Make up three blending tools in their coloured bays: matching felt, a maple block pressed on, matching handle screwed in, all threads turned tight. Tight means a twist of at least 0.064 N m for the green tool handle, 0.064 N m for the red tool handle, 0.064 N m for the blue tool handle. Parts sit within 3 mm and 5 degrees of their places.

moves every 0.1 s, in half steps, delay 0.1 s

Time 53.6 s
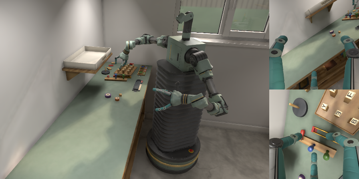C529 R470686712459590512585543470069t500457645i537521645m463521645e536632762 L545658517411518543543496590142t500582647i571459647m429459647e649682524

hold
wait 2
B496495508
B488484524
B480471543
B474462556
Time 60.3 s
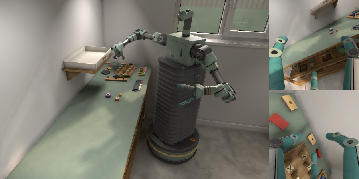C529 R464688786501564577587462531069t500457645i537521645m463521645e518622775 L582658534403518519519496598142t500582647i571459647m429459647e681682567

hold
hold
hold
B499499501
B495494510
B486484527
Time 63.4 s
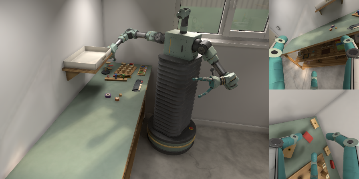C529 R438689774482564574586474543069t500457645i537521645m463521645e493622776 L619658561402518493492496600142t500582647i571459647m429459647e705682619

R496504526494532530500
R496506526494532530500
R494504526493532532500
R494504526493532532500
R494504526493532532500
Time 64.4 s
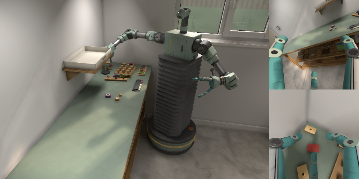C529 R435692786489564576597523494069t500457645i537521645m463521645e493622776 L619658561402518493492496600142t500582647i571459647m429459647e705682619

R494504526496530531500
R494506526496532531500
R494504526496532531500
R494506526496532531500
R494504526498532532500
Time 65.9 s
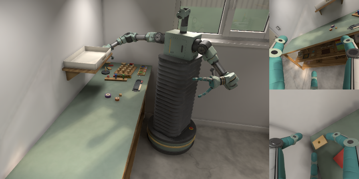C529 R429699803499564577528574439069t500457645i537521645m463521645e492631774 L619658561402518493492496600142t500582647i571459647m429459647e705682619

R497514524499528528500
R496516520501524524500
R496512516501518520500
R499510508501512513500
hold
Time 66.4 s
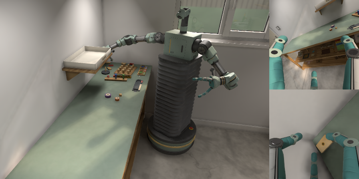C529 R428703808502564577501577436069t500457645i537521645m463521645e491637770 L619658561402518493492496600142t500582647i571459647m429459647e705682619

R504500502
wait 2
R502496501
R502498501
R502504501
R500514500
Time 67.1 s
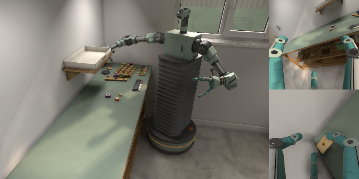C529 R428704808502564577499577436069t500457645i537521645m463521645e491638770 L619658561402518493492496600142t500582647i571459647m429459647e705682619

R500522500
R500528500498500499500
R500524500
R502518501t500504496i496498495m504498495
R502510501t500505494i496498494m504497494
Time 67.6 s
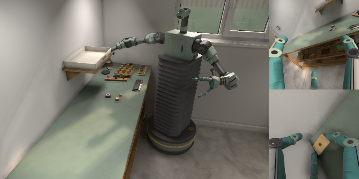C529 R427709808502564576499576436069t500457645i537521645m463521645e490642767 L619658561402518493492496600142t500582647i571459647m429459647e705682619

R504506502t500504494i496498494m504498494
R503504503t500501501i498499501m502499501
R503504503t500502503i495497502m505498502
Ri494497502
Rt500504498i493497497m507497497
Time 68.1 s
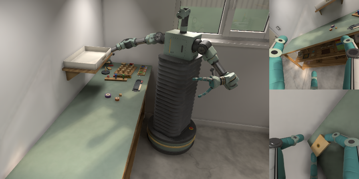C529 R427711809502564576499576436060t500463642i534518642m466518642e490645765 L619658561402518493492496600142t500582647i571459647m429459647e705682619

Ri493498497m507498497
hold
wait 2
R503490499
R503482499
R502466501
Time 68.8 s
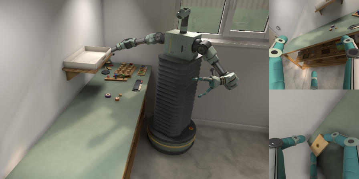C529 R427712809502564576499576436056t500466640i533516641m467517641e490645765 L619658561402518493492496600142t500582647i571459647m429459647e705682619

R502456501
R504444502
R504442502
R504438502
R502440501
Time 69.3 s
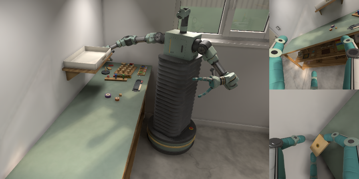C529 R427702809502564577499577436056t500466640i533516641m467517641e491637770 L619658561402518493492496600142t500582647i571459647m429459647e705682619

R502450501
R502464501
R504480500
hold
hold
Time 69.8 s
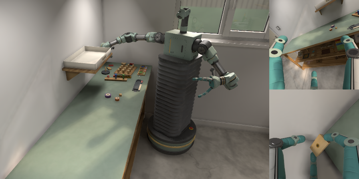C529 R427693809502564576499576436056t500466640i533516641m467517641e491630773 L619658561402518493492496600142t500582647i571459647m429459647e705682619

hold
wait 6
B500501500
B499503500
B499505500
B499507500
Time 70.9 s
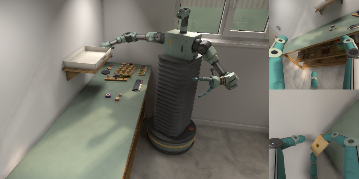C529 R428693809502564576499576436056t500466640i533516641m467517641e492630773 L619658561402518493492496600142t500582647i571459647m429459647e706682619

B499508500
B498509500
R503498499 B498509500
B498510500
B498510500
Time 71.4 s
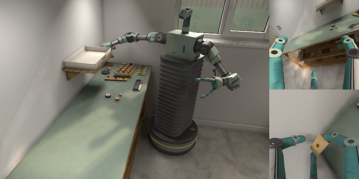C529 R432693806502564577499577436056t500466640i533516641m467517641e495630771 L623658559402518493492496600142t500582647i571459647m429459647e710682617

B498510500
B498510500
B498510500
B498509500
B498508500
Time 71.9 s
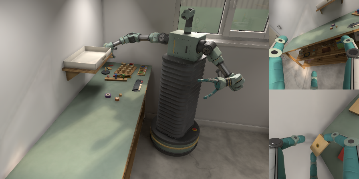C529 R436693804502564576499577436056t500466640i533516641m467517641e500630768 L628658556402518493492496600142t500582647i571459647m429459647e714682614

B499506500
B499505500
hold
B500502500
B499506499
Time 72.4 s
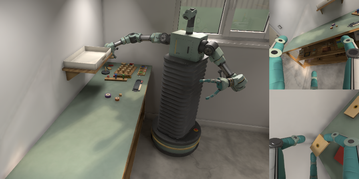C529 R439693802502564577499577436056t500466640i533516641m467517641e503630767 L630658555402518493492496600142t500582647i571459647m429459647e717682613

B496519499
B493534500
R515484495501500503500 B491547500
B490553500
B490552499
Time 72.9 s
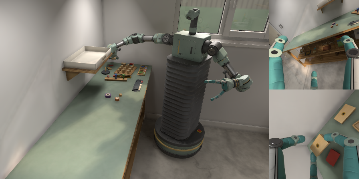C529 R449694797503564576499576436056t500466640i533516641m467517641e514629762 L640658549402518493492496600142t500582647i571459647m429459647e728682607

B491543500
B494529500
B498513500
hold
hold
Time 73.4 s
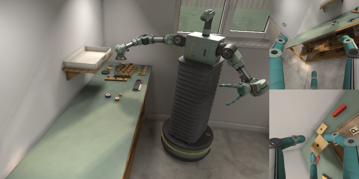C529 R469692786502564577498577436056t500466640i533516641m467517641e531631751 L660659538402517493492495600142t500582647i571459647m429459647e745682597

hold
hold
hold
hold
hold
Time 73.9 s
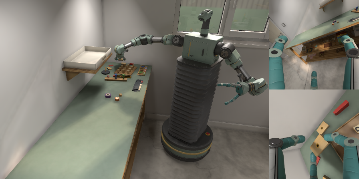C529 R467693787502564577498577436056t500466640i533516641m467517641e531629752 L658658539402518493492496600142t500582647i571459647m429459647e745682597

hold
hold
hold
hold
hold
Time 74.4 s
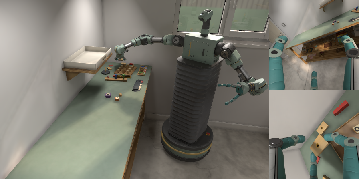C529 R467693787502564577499577436056t500466640i533516641m467517641e531630752 L658658539402518493492496600142t500582647i571459647m429459647e745682597

R509494499500496500500
R516496498500490500500
R528494496499482502500
R540494492499474502500
R553494491500468500500
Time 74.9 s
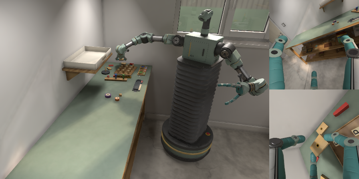C529 R469693787498564577502577436056t500466640i533516641m467517641e532624755 L658658539402518493492496600142t500582647i571459647m429459647e745682597

R565498490498462499500
R568498491498460499500
R571498490496460498500
R569500489497460497500
R568500491497460497500
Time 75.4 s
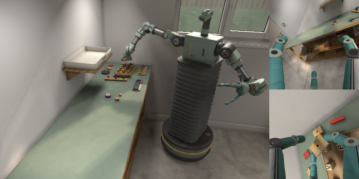C529 R482693785476564572520576439056t500466640i533516641m467517641e537599758 L658658539402518493492496600142t500582647i571459647m429459647e745682597

R568500491499460497500
R568500491498460499500
R568502491498458499500
R566502492498458499500
R566502492499458497500
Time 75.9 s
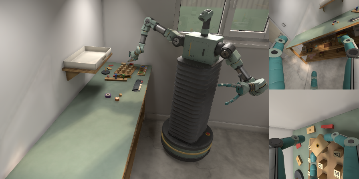C529 R497693782455566560540575448056t500466640i533516641m467517641e542588759 L658658539402518493492496600142t500582647i571459647m429459647e745682597

R565502494501458498500
R566504492501458498500
R566506492500458500500
R564506491498458499500
R563508493498458499500
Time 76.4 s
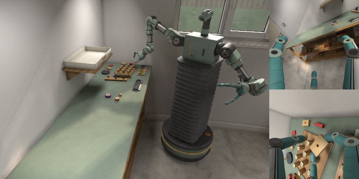C529 R511695779439567542556574463056t500466640i533516641m467517641e546586762 L658658539402518493492496600142t500582647i571459647m429459647e745682597

R563512493499460497500
R563516493501460498500
R557518493501464498500
R548520494500468500500
R534518496498478499500
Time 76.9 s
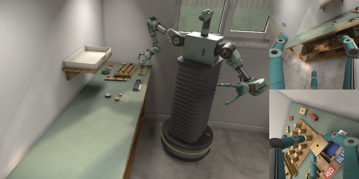C529 R525698777430568521566573482056t500466640i533516641m467517641e547591765 L658658539402518493492496600142t500582647i571459647m429459647e745682597

R522514498498484499500
R511506500
hold
hold
R502498501
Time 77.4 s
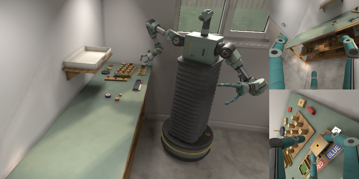C529 R529701775428568512568573489056t500466640i533516641m467517641e546596766 L658658539402518493492496600142t500582647i571459647m429459647e745682597

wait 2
R500500500
R500504500
R498510499
R498512499502500501500
R498514499
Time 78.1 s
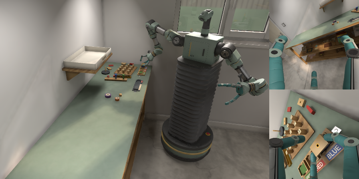C529 R529702775428568512568573489056t500466640i533516641m467517641e545597766 L658658539402518493492496600142t500582647i571459647m429459647e745682597

R500516500
R500516500
R502516501
R502514501
R502510501
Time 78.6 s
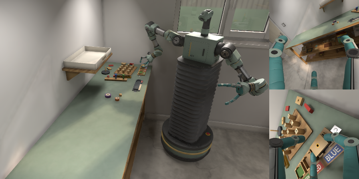C529 R529706775428568512567573490056t500466640i533516641m467517641e544601766 L658658539402518493492496600142t500582647i571459647m429459647e745682597

hold
hold
R502500501
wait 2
R502496501t500499501i494500499m505500499
R504494502t500496503i498502502m502502502
R504492502t500494504i502505504m498505504
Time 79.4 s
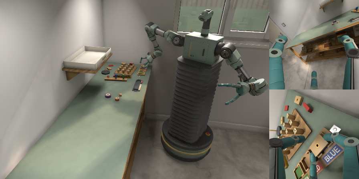C529 R529707775428568512567573490056t500466640i533516641m467516640e544603766 L658658539402518493492496600142t500582647i571459647m429459647e745682597

R502490501t500494503i503505504m497505504
R502484501i503505503m497505503
R501478503t500497501i503505502m497505502
R501474503500498500500m499501501
R502476501i500500499
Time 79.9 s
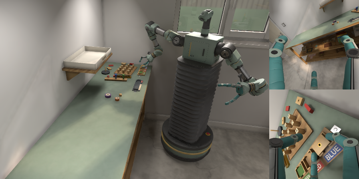C529 R529705775428568512568573490068t500458644i537522645m463522645e545600766 L658658539402518493492496600142t500582647i571459647m429459647e745682597

R502484501
Rm500499499
hold
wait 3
R499498502
hold
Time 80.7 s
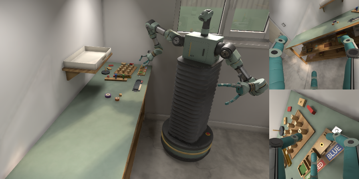C529 R529702775428568512568573490069t500457645i537522644m463521644e545597766 L658658539402518493492496600142t500582647i571459647m429459647e745682597

hold
hold
R502498501501500498500t500503496i496497495m504498495
R502500501t500508493i489493488m511494488
R499502502500500496500t500512489m511494489
R499504502498502495500t500511491i491495493m509495493
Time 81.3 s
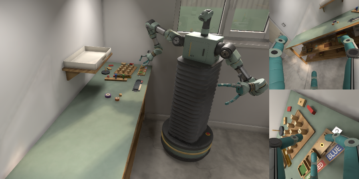C529 R529702775428569512568573491058t500461641i531518639m468518639e545597766 L658658539402518493492496600142t500582647i571459647m429459647e745682597

R497506503499500493500t500507495i492495498m508496498
R497506501499500493500i489494500m511494500
R497506501t500503500i491495500m509495500
R499504502498500495500t500505500i495497500m505497500
R499504502498500495500t500507500i498499500m503499500
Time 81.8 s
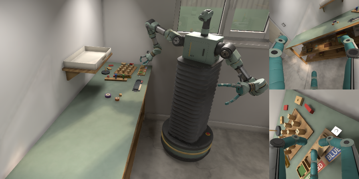C529 R528704775432572511572569490028t500473633i517510633m483510633e545596765 L658658539402518493492496600142t500582647i571459647m429459647e745682597

R499504502499500493500t500505500
R497506501500500494500t500504500
R497506501500500494500
R497510501500500496500t500502499i496498498m503498498
R499512502t500503500i499500500m500500499
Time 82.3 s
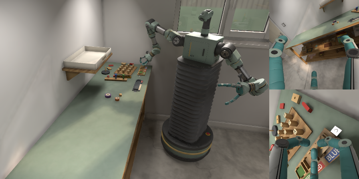C529 R527706776435576511575566489019t500481633i515509633m486509633e544595765 L658658539402518493492496600142t500582647i571459647m429459647e745682597

R502516501t500502499i497498498m502498498
R502516501t500502500i501501500m498500500
R502518501m499500501
R502518501i502501501m498502502
R502518501
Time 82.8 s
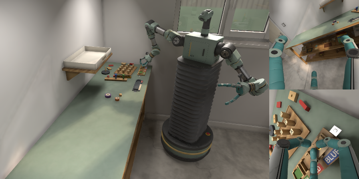C529 R527709776436576511575565490014t500484632i512507631m487505631e544598765 L658658539402518493492496600142t500582647i571459647m429459647e745682597

R499520502i502504503m498505503
Rm497507503
Ri503506504m496508504
Ri503507504m496509505
Ri504508505m496510506
Ri504509505m496511506
Ri504510505m496512506
R497512501i504511505m495513506
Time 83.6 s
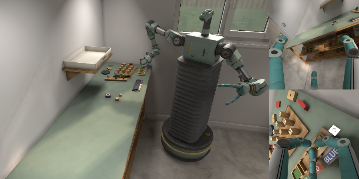C529 R528709776436576511576565490013t500484632i513503631m486502631e543599765 L659659539402517493492495600142t500582647i571459647m429459647e745682597

R497506501i504511505m495514506
R497494501i504512505m496514506
R499482502i504512505m497515505
R502462501m497513504
R504446502500500500500t500498500i504507502m496510502
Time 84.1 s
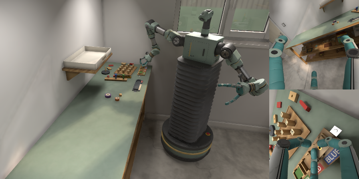C529 R527708776436577511576564489019t500484632i515511634m485511634e544596764 L658658539402518493492496600142t500582647i571459647m429459647e745682597

R502434501i501497498m498500499
R504436500t500495500i501494497m498493497
R503448499t500488501i507498497m492496497
R502462501t500487500i509502498m491500497
R499478502
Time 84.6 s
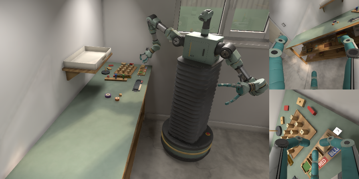C529 R527695776437577511576564489030t500478633i520512634m480514634e548583762 L658658539402518493492496600142t500582647i571459647m429459647e745682597

R501490503
hold
hold
B501497505
B505489518
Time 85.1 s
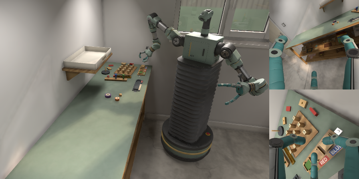C529 R527693775437577511576564489047t500468632i527516633m473516632e549580761 L658658539402518493492496600142t500582647i571459647m429459647e745682597

B510478536
B515468552
B518462560
B519462561
B517466555
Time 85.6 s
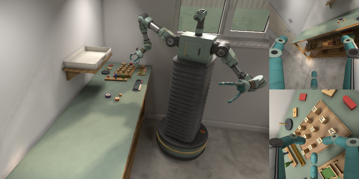C529 R497693758436577500577564502047t500468632i527516633m473516632e525580749 L664658545404518477476496597142t500582647i571459647m429459647e742682613

B513475542
B507486523
hold
hold
hold
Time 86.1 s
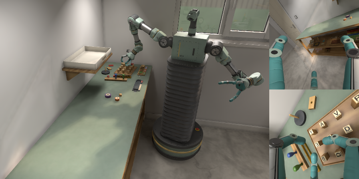C529 R480693743436577494576564510047t500468632i527516633m473516632e504580735 L668658548407518468466495594142t500582647i571459647m429459647e736682627

hold
hold
hold
hold
hold
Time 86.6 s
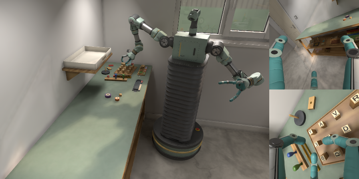C529 R480693743436577494576564509047t500468632i527516633m473516632e505580735 L667658549407518468467496594142t500582647i571459647m429459647e737682627

hold
R500498504502496501500
R494498509506492500500
R486500514510486502500
R482502518516480502500
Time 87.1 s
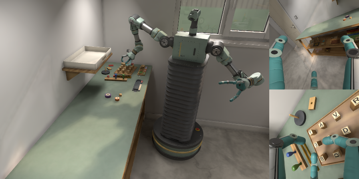C529 R479693744436577494576564513047t500468632i527516633m473516632e504580735 L668658549407518468467496594142t500582647i571459647m429459647e737682627

R477502525521474502500
R473502528524470503500
R470502531524468503500
R470502531524466503500
R470502531526466504500
